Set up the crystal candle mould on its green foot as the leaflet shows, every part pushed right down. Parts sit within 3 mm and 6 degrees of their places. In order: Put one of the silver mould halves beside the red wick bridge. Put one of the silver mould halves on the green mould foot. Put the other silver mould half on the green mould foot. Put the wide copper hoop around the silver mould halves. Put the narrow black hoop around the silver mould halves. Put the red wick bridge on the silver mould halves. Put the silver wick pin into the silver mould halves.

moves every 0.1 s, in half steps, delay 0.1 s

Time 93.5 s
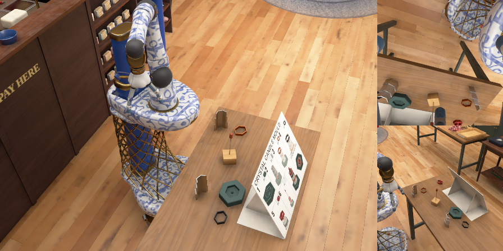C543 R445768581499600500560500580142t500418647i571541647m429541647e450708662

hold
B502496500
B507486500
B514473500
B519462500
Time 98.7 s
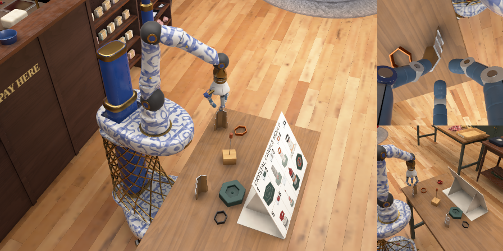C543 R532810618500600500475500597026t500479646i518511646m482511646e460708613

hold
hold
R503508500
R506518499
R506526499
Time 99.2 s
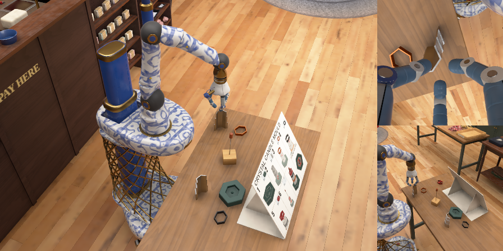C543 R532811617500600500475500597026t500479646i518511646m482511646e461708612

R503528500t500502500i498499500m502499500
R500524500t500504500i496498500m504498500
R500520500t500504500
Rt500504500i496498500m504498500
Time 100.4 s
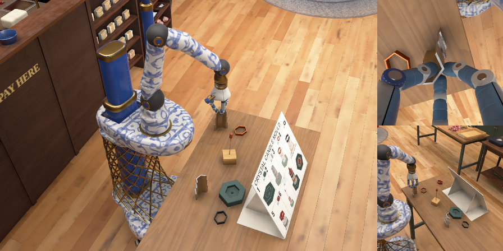C543 R533818617500600500475500597007t500488647i510506647m491506647e466708609

Rt500504498i496497497m504497497
Rt500513493i486491490m514491490
Rt500522487i477485481m523486481
Rt500525483i472483475m528483475
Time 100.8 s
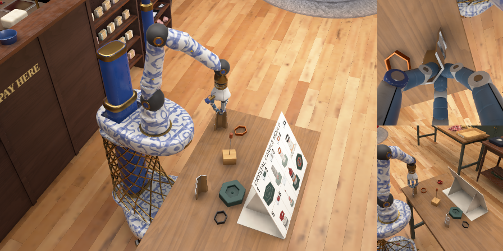C543 R533818617500600500475500597001t500489647i506504646m494504646e466708609

Rt500524484
hold
Rt500523485
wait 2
R499478494500502500500
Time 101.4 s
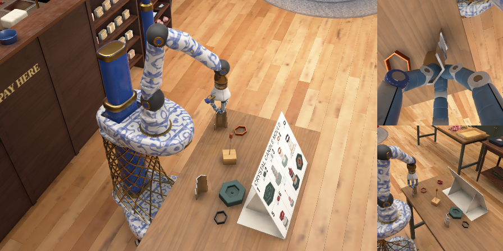C543 R533818617500600500475500597000t500491646i505504646m495504646e466708609

R496458485500504500500
R490450456500518500500
R482452423500536500500
R477466399500550500500
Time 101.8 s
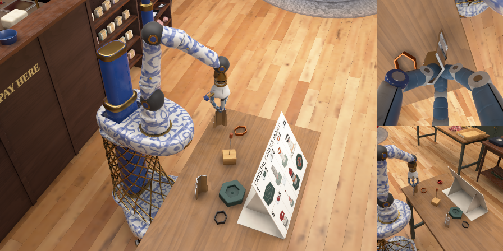C543 R532812614500600500478500598000t500491646i505504646m495504646e460708612

R473482387499558502500
R475490381499566502500
R477494382499572502500
R481494386497574500500
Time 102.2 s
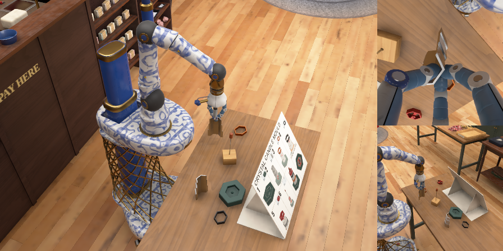C543 R526805588500600501525499597000t500491646i505504646m495504646e456707613

R489496386496574502500i474483477m526484477
R502498388498574503500
R514498389499576502500
R527496391497574500500t500501502i498499502m502499502
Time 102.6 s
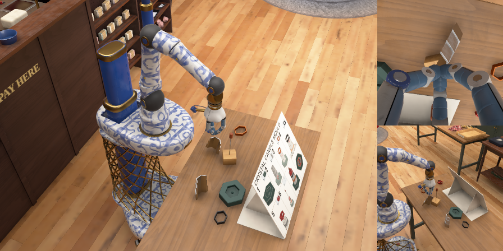C543 R523804563499600500573500569000t500494645i505503645m495503645e461708604

R537496391497574500500
R547496391499574502500t500503501
R555498389499572502500t500510494i486492491m514492491
R556500395498564499500t500505498i494497497m506497497
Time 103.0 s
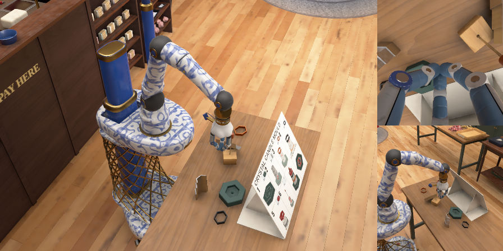C543 R529803542498600501597502525000t500492648i507504649m493504649e472713588

R535502434498540499500i495497497m505497497
R512502477t500506498i494496496m506497496
Rt500505498i494497497m506497497
hold
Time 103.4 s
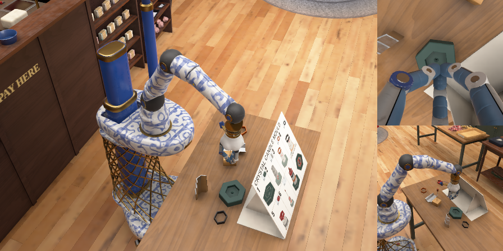C543 R537803524498600502599502488000t500493648i506504648m494504648e481719578

R500500500500500500500
Ri495496497
Rt500504498i495497497m505497497
hold
hold
hold
hold
hold
Ri495496497
hold
hold
hold
hold
hold
hold
Ri495497497
hold
hold
Rm506497497
Ri494497497
hold
hold
hold
hold
hold
hold
hold
Ri495496497
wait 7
Ri495497497
hold
hold
Rt500504497
Rm505496496
Ri494496496m506496496
hold
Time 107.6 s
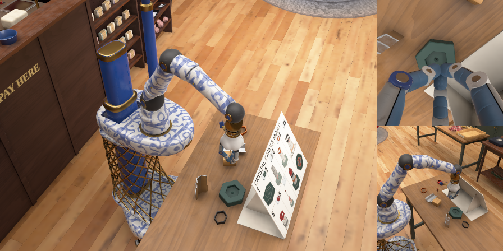C543 R537803524498600501599502488000t500493647i506504648m494504648e481719578

R506492505500502500500t500502498i496498497m504498497
R518478513498504499500t500494500i504503499m496502499
R540480534494514498500t500486499i512507499m488507499
R563494556487532498500t500485500i514508500m486508500
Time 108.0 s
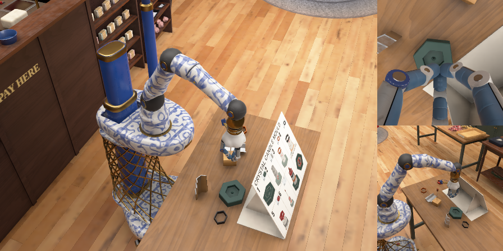C543 R540800526499600500599501485003t500489647i508505647m492504647e481719579

R577510571480548500500
R578518576476558500500
R566524580474562501500i502501500m498501500
R550524585474562506500t500501500
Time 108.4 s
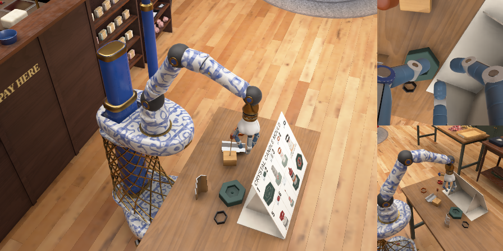C543 R557803542496599485586496450031t500476647i520512647m480512647e488719587

R530524588476562510500t500501500i499500500m501500500
R512524590477564511500
R494526590478564514500
R484530590480562518500
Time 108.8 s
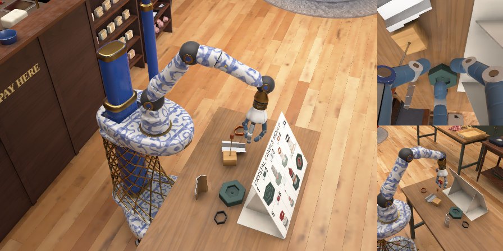C543 R562808561478594473554489416030t500477646i520512647m480512647e499722597

R482544583483562520500
R483566574486562522500
R488576558489554522500
R493578534493542517500
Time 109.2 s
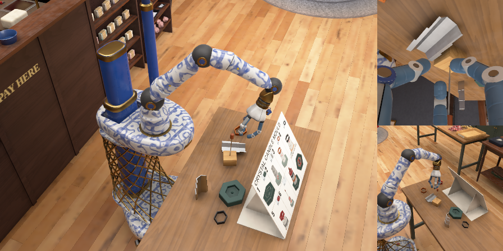C543 R558820579452585478513482403030t500477646i520512647m480512647e512731605

R496566516497526510500
R498548506499512504500
R499526502500504500500
R500510500
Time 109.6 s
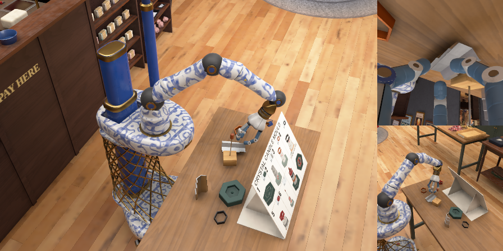C543 R557832583443580484498479402030t500477646i520512647m480512647e521742605

hold
hold
hold
hold
R492508497
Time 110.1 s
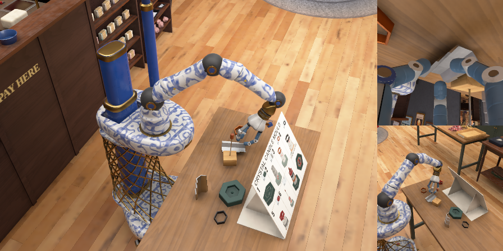C543 R557833583443581484498479402030t500477646i520512647m480512647e522743605

R487516493
R486520495497500500500
R485520497
R488516496
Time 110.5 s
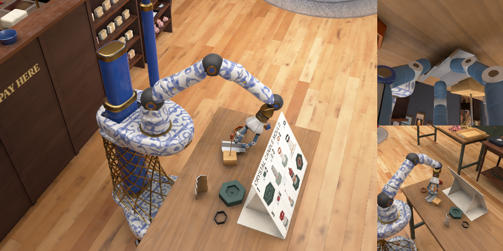C543 R554837582443580484498478402030t500477646i520512647m480512647e522743605

R491510496
R494508498
Ri502500500
hold
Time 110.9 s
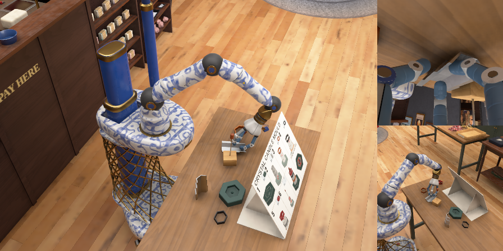C543 R553839581443581483498478402028t500477646i517512646m480512647e522742605

Rt500502500i501498501m503498500
Rt500505500i500497502m505497500
Ri499497501
Rt500505500i499497501m505497500
Rt500505500i498497501m505497500
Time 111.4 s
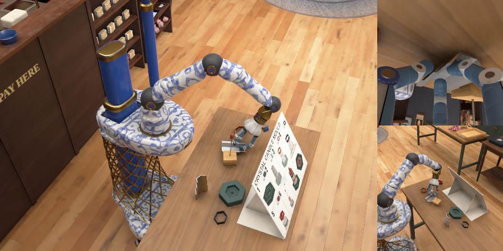C543 R553839581443581483498478402020t500482646i514510646m485509647e522742605

Rt500505500i498497501m505497500
Rt500500499i498497501m505497500
Rt500499499i497496500m505497499
Ri496496500m505497500
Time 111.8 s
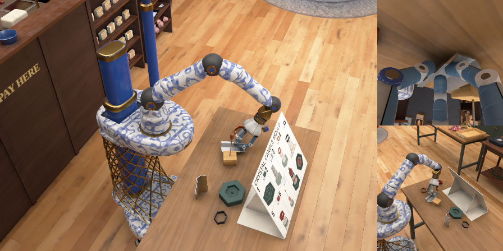C543 R553839581443581483498478402012t500484647i511509647m490506647e522743605

Ri496496500m505497500
Ri496496500m504497500
Ri495495499m501499499
Rt500502499i497497498m504497498
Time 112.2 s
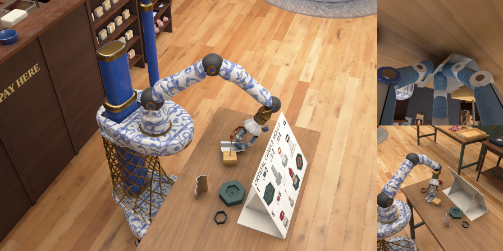C543 R553839581443580483498478402008t500482647i508507648m494504648e522743605

Rt500506497i494495495m508495495
Rt500509496i491493493m512493493
Rt500510496i490492493m513493492
Rt500507498i493495496m509495495
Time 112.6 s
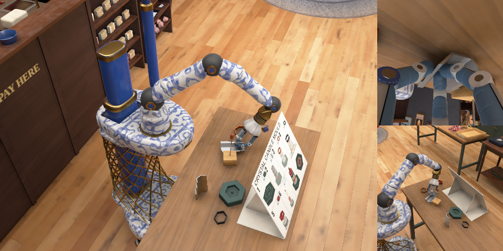C543 R553839581443580483498478402005t500482646i506505646m494503647e522743605

hold
hold
Rt500506497m509495494
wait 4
R499502502
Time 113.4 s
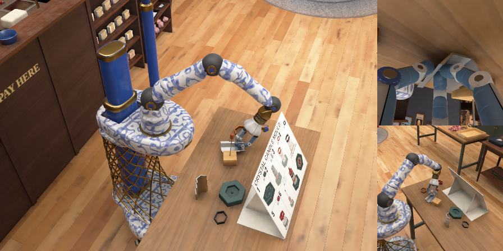C543 R553839581443580483498478402005t500483647i506505646m495503647e522743605

hold
Rt500507497i493494495m510494494
Ri492494495m511494494
Rt500508496i491493494m512493493
R498498499t500515493i483489488m519489486
R498492499t500522487i475484478m528484476
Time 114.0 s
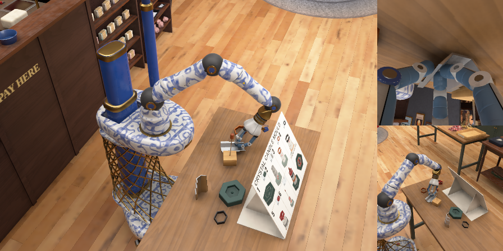C543 R553839581443580483498478402005t500483646i506505646m495503647e522743605

R500486500t500521488i476485480m527484477
R499484502t500517491i480487484m524486481
R499484502t500517491i478486482m526485479
R500480500t500518490i477487481m527485477
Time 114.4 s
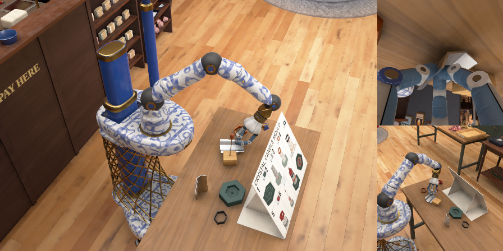C543 R552836581443580483498478402000t500487644i503502644m496502646e521741605

R500476500t500513493i483491487m522489483
R500474500t500512494m522489484
R500480500t500513493i482490486m523488482
Rt500516491i479489483m526487478
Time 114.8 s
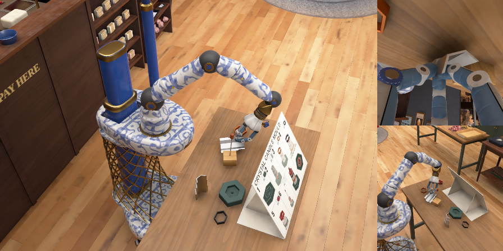C543 R552831582443581483498478402000t500487644i504501644m495501647e519739605

Rt500518489i476488480m529485475
R500498500t500519489i475487479m530485474
hold
hold
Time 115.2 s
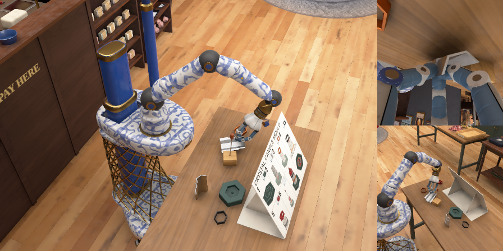C543 R552831582443581483498478402000t500488644i504501644m495501647e518739605

R505476504501500496500
R511454508501500488500
R521450515499502470500
R532458523500504453500
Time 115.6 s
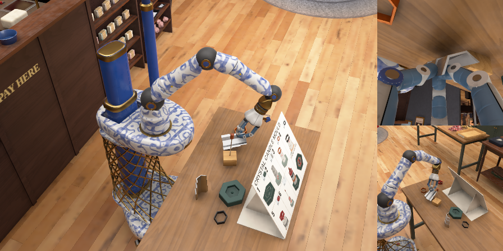C543 R555825583449585484496479402000t500488644i504501644m495501647e516735606

R533468529500506446500
R532476528501506444500
R531484525498504444500
R531488525498504444500
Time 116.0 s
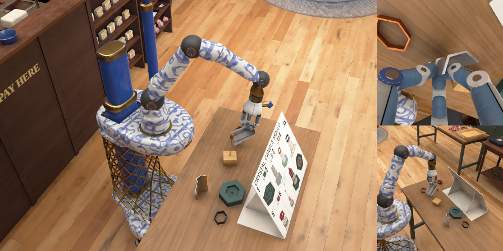C543 R563819588487598484484482403000t500488644i504501644m495501647e501722608

R532490528499504443500
R531492525498506442500
R534496525497506443500
R534498525495504445500
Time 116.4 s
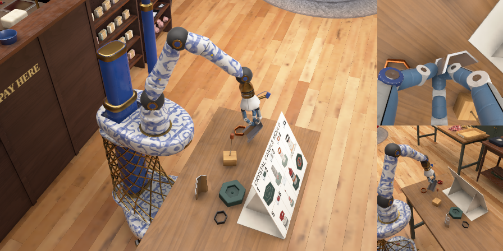C543 R572817594529594481474489404000t500488644i504501644m495501647e486714611

R530502524497502453500
R524506522499502464500
R523514519498502472500
R522516518499502474500
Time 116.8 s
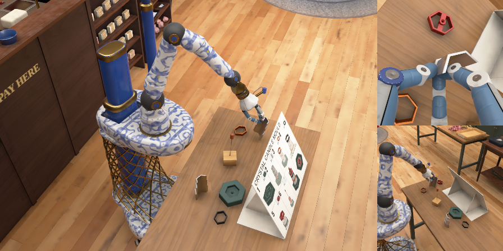C543 R579817599556580478469496405000t500488644i504501644m495501647e482713619

R521518515498502479500
R517518510498502486500
R510512503497502493500
R503502500
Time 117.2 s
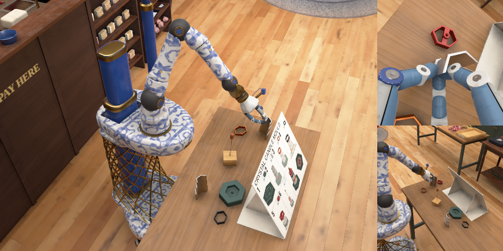C543 R584821602566572477468499405000t500488644i504501644m495501647e487720638

R500500500498500499500
hold
hold
R489504505494500488500
